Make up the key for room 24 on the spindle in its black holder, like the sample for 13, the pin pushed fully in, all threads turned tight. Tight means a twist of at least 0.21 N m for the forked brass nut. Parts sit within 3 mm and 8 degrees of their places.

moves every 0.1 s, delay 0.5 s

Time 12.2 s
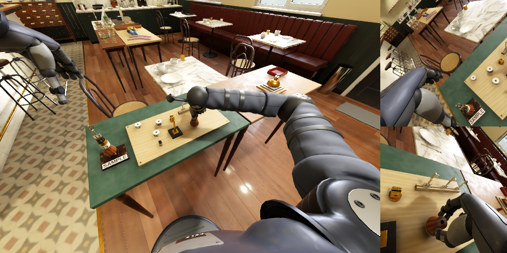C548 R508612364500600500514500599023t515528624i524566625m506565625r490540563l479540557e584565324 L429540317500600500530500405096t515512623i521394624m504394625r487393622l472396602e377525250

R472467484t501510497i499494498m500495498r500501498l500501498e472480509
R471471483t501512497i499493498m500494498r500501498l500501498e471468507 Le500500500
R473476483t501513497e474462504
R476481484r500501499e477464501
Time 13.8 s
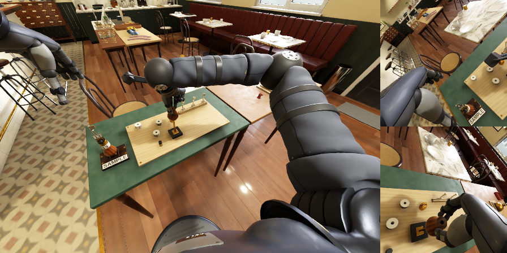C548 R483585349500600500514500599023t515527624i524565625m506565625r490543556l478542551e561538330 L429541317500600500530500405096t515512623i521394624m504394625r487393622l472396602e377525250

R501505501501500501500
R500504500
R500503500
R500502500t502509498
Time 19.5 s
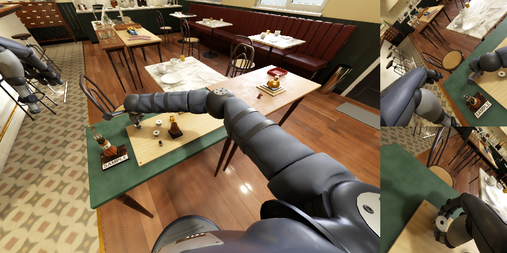C548 R433622361500600500447500585028t515525624i524567626m506568625r490540566l479539560e525561326 L419541311500600500530500405096t515512623i521394624m504394625r487393622l472396602e371529240

R501499499t501511498i500494499m500497499r500500497
R504492499500501500500t501510498i499493498r500500497l501500497
R508483498500503500500m500496499
R519476496500506500500r500500497l500500498
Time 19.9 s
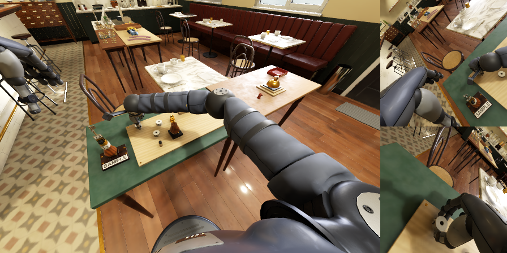C548 R433622361500600500447500585027t515524624i523566625m506565625r490540566l479539560e525561326 L419541311500600500530500405096t515512623i521394624m504394625r487393622l472396602e371529240

R529472493500508500500r500500497l500500498
R537471492500510500500e532479509
R541472491500510500500t502512497i499492498r499501497l500501498e534478507
R544474490500510499500t502513497m500496498
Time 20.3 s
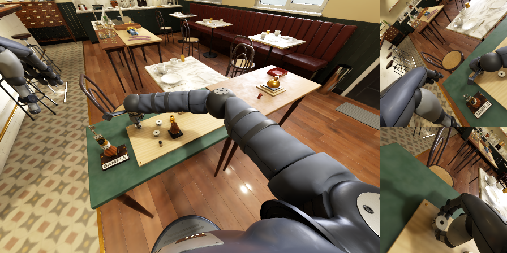C548 R434621361500600500447500585025t515526624i524566626m506566625r490540562l479539556e526560326 L419541311500600500530500405096t515512623i521394624m504394625r487393622l472396602e371529240

R545476489499511499500t502514496i499491497
R544478489499511499500r500501499l500501499
R543480490500510499500
R540483491500508499500r500502499l500501499e532488498
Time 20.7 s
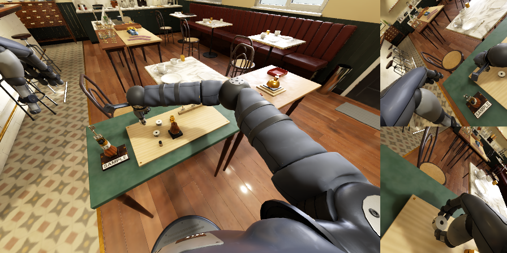C548 R448608358499600501460499591025t515526624i524566626m506565625r491540559l479539553e541551330 L419541311500600500530500405096t515512623i521394624m504394625r487393622l472396602e371529240

R535486492499507500500e527487496
R528491493499506500500e523494497
R522497495499505499500e516500498
R512503497e508501499
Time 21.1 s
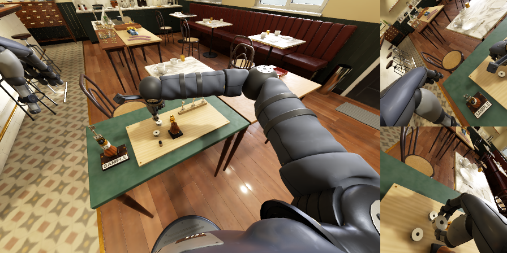C548 R465598353500600501473499596024t515527624i524566625m507565625r490541557l479541552e553547331 L419541311500600500530500405096t515512623i521394624m504394625r487393622l472396602e371529240

R504509498500501499500e502503500
R500506500
hold
Rt503513497
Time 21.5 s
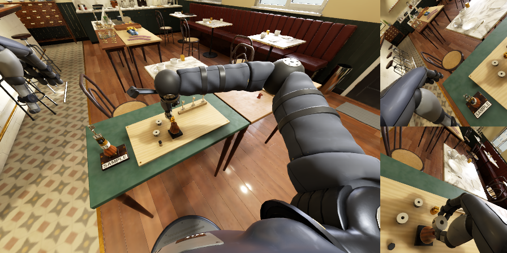C548 R481592350500600501485499599024t515527624i524566625m507565624r490543556l478541551e567543330 L419541311500600500530500405096t515512623i521394624m504394625r487393622l472396602e371529240

hold
hold
R501502500500498501500
R501504500500497502500
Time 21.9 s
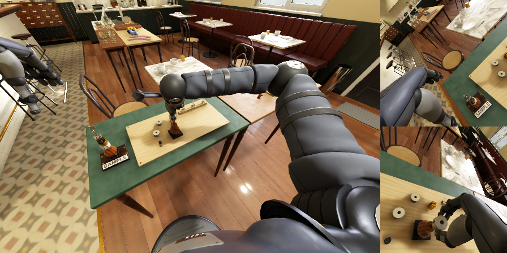C548 R483595349501600500487500599024t515527624i524566625m507565624r490543556l478541551e568543330 L419541311500600500530500405096t515512623i521394624m504394625r487393622l472396602e371529240

R501504500500497501500
R501503500500498501500
R501503500
R501503500
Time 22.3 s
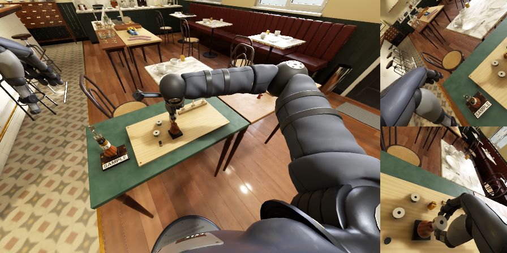C548 R483595349500600500486500599024t516526624i524566625m507565624r490543556l478541551e568544330 L419541311500600500530500405096t515512623i521394624m504394625r487393622l472396602e371529240

R500503500
R500503500
R500502500 L500500500
hold
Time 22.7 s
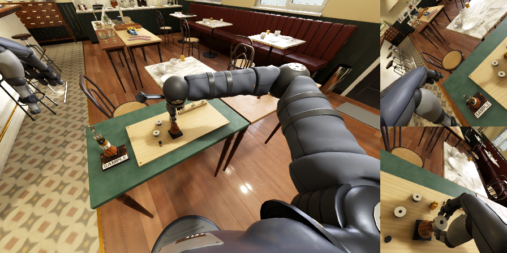C548 R483596349499600500482499598024t516526624i524566625m507565624r490543556l478541551e570545329 L419541311500600500530500405096t515512623i521394624m504394625r487393622l472396602e371529240

hold
R500506500
R500511500
R500511500
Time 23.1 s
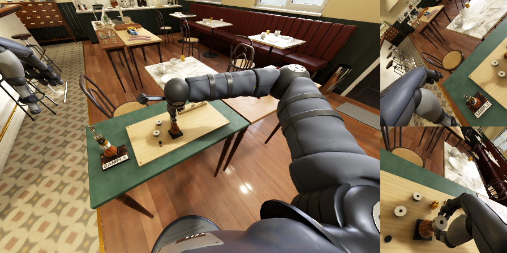C548 R484598349498600500482499598024t516526624i524566625m507565624r490543556l478541551e570546329 L419541311500600500530500405096t515512623i521394624m504394625r487393622l472396602e371529240

R500508500
R500507499
R500506499t501510497i499493498m500497499
R500504500t500503500i500498500m500499500
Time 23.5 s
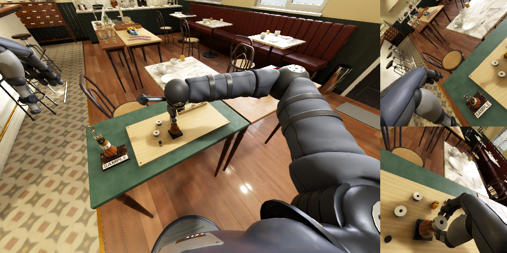C548 R484599349498600500482499598024t516526624i524566625m507565624r490543556l478541551e570547329 L419541311500600500530500405096t515512623i521394624m504394625r487393622l472396602e371529240

Rt500499500i500501500m500501500
Rt500498500i500502500m500502500
Rt500497500i500503500m500504500
Rt500496500i500504500m500505500
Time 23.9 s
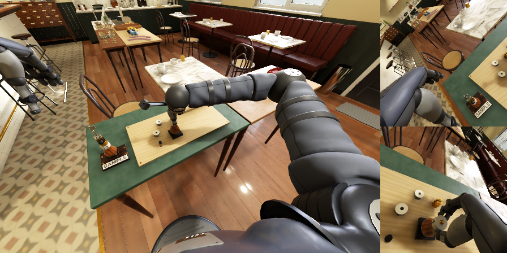C548 R484603349498600500482499598024t516526624i524566625m507565624r490543556l478541551e570549330 L419541311500600500530500405096t515512623i521394624m504394625r487393622l472396602e371529240

Rt500495500i500506500m500506500r500500503l500500503
Rm500505501r500499504l500499503
Rr500498507l501498506
R500497500t500501500i499499500m500500501
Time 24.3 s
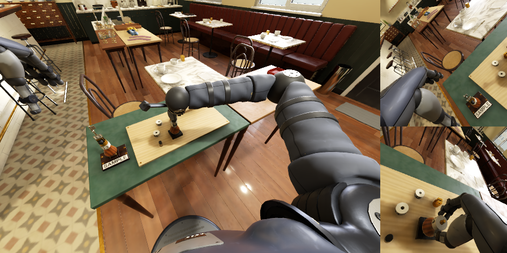C548 R484604349498600500482499598029t515524624i524568625m507567625r490543556l478541551e570550330 L419541311500600500530500405096t515512623i521394624m504394625r487393622l472396602e371529240

R500488500m500499500r500500503l500500503
R500479502500496500500r500500502l500500502e503486498
R498475506500488500500r500500502
R496480514500480499500
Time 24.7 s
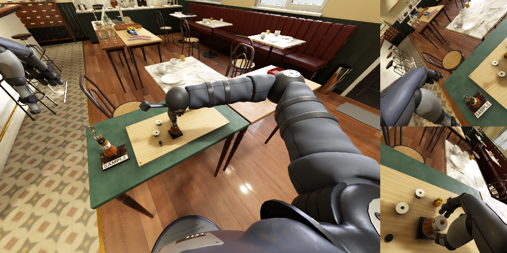C548 R484604349498600500482499598040t515519624i524574625m507574625r490541561l478540555e570550330 L419541311500600500530500405096t515512623i521394624m504394625r487393622l472396602e371529240

R493494526500474499500r500499501l501500501
R491508534500470500500
R491518534500470500500
R493524530500472500500e499514501
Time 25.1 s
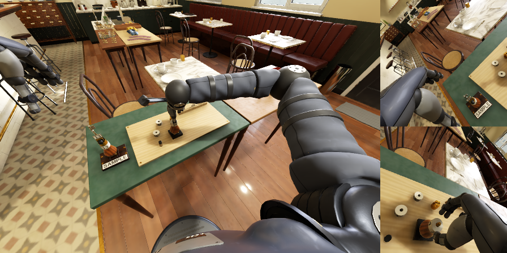C548 R483596350499600500474499597037t515521624i523573625m507573625r490541565l478540559e572544329 L419540311500600500530500405096t515512623i521394624m504394625r487393622l472396602e372529240

R494525523501475501500
R495523516501479501500
R497520510501483500500
R498516505501488500500
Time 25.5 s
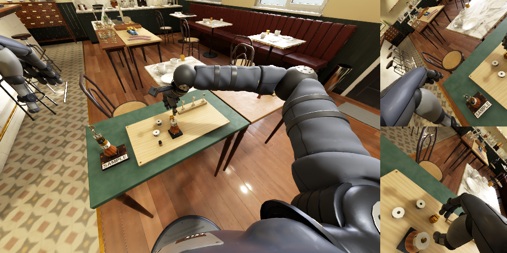C548 R480598363500600500436500577037t515521624i523573625m507573625r490540566l479539559e575548328 L419540311500600500530500405096t515512623i521394624m504394625r487393622l472396602e371529240

R499514502500494500500
R500510500500498500500
R501504500500499500500
hold
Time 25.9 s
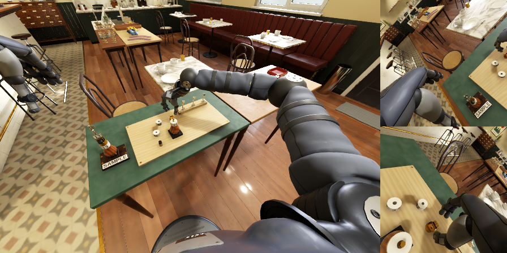C548 R478607371500600500416500555037t515521624i523573625m507573625r490540566l479539559e573553329 L419540311500600500530500405096t515512623i521394624m504394625r487393622l472396602e371529240

hold
R500500499
R500504499
R499511500
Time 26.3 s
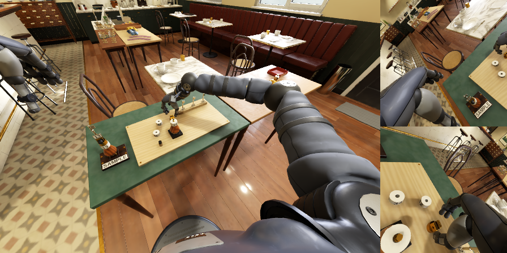C548 R477612372500600500412500547037t515521624i523573625m507573625r490540566l479539559e572557329 L419540311500600500530500405096t515512623i521394624m504394625r487393622l472396602e371529240

R499516500
R499516500
R500514499t500505500i500495500m500495500
R500511499
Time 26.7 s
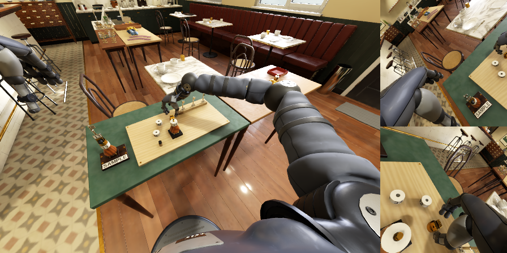C548 R477612372500600500412500547037t515521624i523573625m507573625r490540566l479539559e572557329 L419540311500600500530500405096t515512623i521394624m504394625r487393622l472396602e371529240

R500507500i500495500m500495500
R500505500t500504500i500495500m500495500e499499500
R500504500t500504500i500495500m500495500
Rt500504500i500495500m500495500
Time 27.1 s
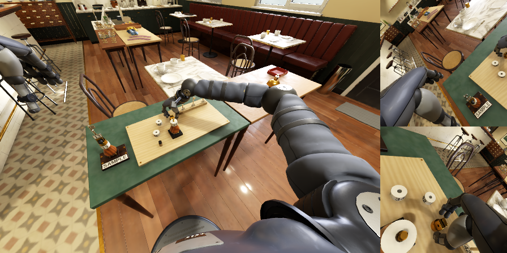C548 R477619372500600500412500547037t515521624i523572625m507573625r490540566l479539559e571560329 L419540311500600500530500405096t515512623i521394624m504394625r487393622l472396602e371529240

Rt500499500i500494500m500500499
Rt500503499i500499499m500498499
Rt500510497i500497498m499496498r500500499l500500499
Rt501513497m499495499r500500497l500500497
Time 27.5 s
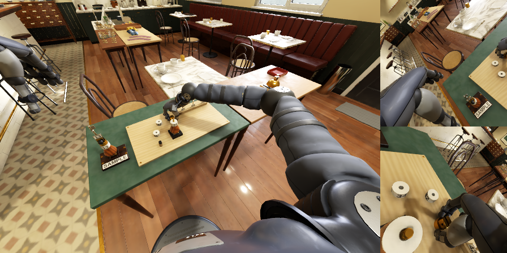C548 R477622372500600500412500547025t515526624i523565626m507566626r490540566l479539559e571562329 L419541311500600500530500405096t515512623i521394624m504394625r487393622l472396602e371529240

Ri499496499
R500496500500498500500t501510498m500495498r500500497l501500497
R500488499500493500500i499495499m500494498r500500497
R501479498500486500500l501500498
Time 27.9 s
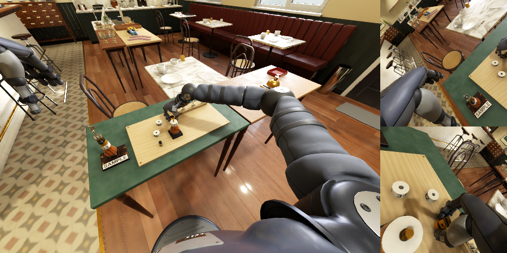C548 R477623372500600500412500547023t515526624i524562625m507564625r490540566l479539559e571562329 L419541311500600500530500405096t515512623i521394624m504394625r487393622l472396602e371529240

R502470495500478500500r500500497l500500498
R503465490500471500500t500512497i499494498m500494497l500500498
R504463485500467500500t501513496m500493497r500501497l500500498
R504465480500466500500t501514496i499493498l500501498
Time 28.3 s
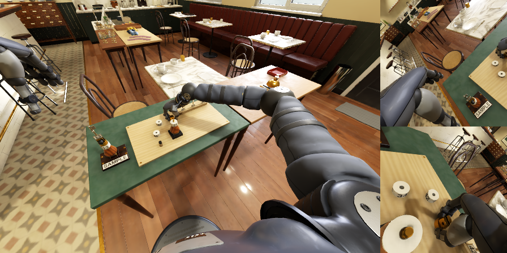C548 R477621371500600500410500543020t515528624i524563625m506564625r490540562l479540556e571562329 L419541311500600500530500405096t515512623i521394624m504394625r487393622l472396602e371529240

R506468475500466500500i499494498e494491502
R507473472500467500500r499501499l500501499e496490501
R508479472500471500500
R507486474499475500500
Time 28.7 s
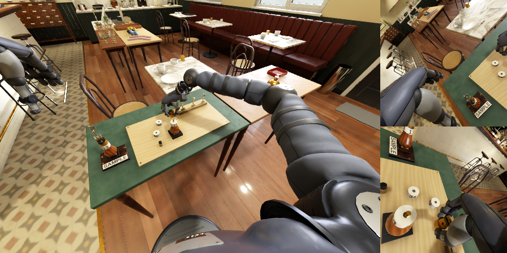C548 R478608368500600500400500510020t515528624i524562625m506564625r491540559l479540553e571560329 L419541311500600500530500405096t515512623i521394624m504394625r487393622l472396602e371529240

R506494478499479499500r500501499l500501499
R504501484500485499500
R502507492500492500500
R501509497499497500500
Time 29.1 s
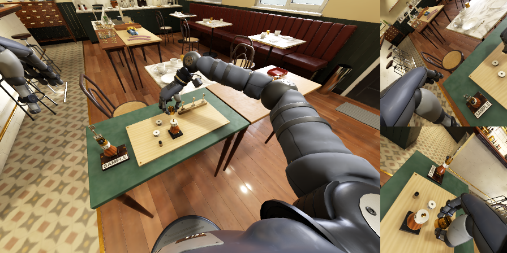C548 R481595357499600501408500461020t515528624i524562625m506564625r490541557l479541552e569556330 L419541311500600500530500405096t515512623i521394624m504394625r487393622l472396602e371529240

hold
R500501500
hold
hold
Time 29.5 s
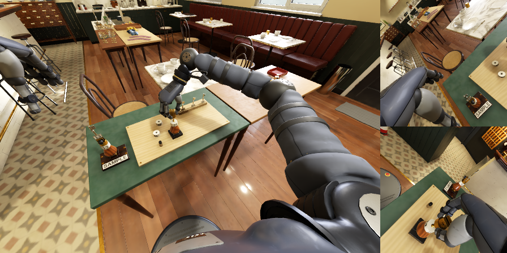C548 R483594349499600501423500436020t515528624i524562625m506564625r490542556l478542551e568557330 L419541311500600500530500405096t515512623i521394624m504394625r487393622l472396602e371529240

R500502500500499500500
R500505501499498501500
R500505501
R501504500
R501504499
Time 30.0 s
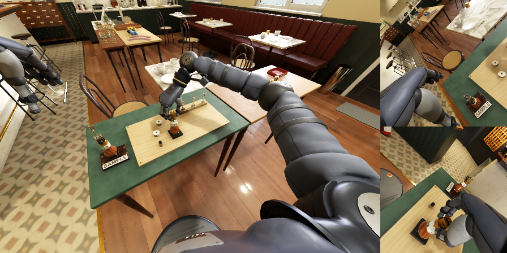C548 R483595349499600500423499436020t515528624i524562625m506564625r490542556l478542551e568558330 L419541311500600500530500405096t515512623i521394624m504394625r487393622l472396602e371529240

R500503500
R500501500
R500500500
hold
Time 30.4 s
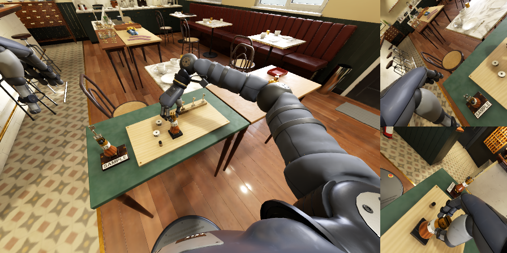C548 R483597349498600499424498435020t515528624i524562625m506564625r490542556l478542551e567559330 L419541311500600500530500405096t515512623i521394624m504394625r487393622l472396602e371529240

hold
R500501500
hold
R500502500
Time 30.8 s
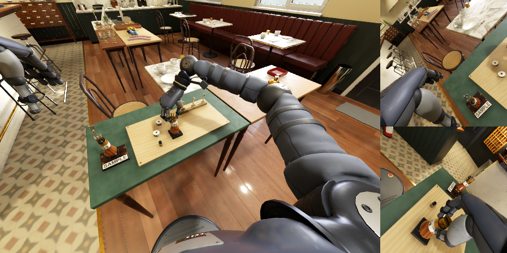C548 R483598349498600499424498435020t515528624i524562625m506564625r490542556l478542551e567560330 L419541311500600500530500405096t515512623i521394624m504394625r487393622l472396602e371529240

R500501499500502500500
R500501499501512499500e512497498
R500501500501524498500
R500501500501537499500
R500501500500545500500e534490491
